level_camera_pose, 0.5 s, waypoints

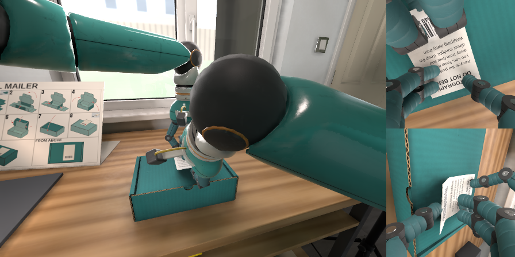R -2 185 282, -15 69 70, -30 -71 64, 18, tips 0 -19 146, 12 17 146, -12 15 147. L -15 204 361, 0 100 0, -98 0 18, 28, tips 0 24 145, 12 -22 146, -12 -23 146. Base. Head 0 20. Camera 1071, 0 35 94, 100 0 0
R500546321485569570470429564018t500500500i500500500m500500500 L496551340500600500402500518028t500500500i500500500m500500500 B500500500 E500500

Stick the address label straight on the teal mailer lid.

R500546320488580559467440573023t500497497i500501500m500503499 L496553340499600500402499517035t500502501i500493502m500497501
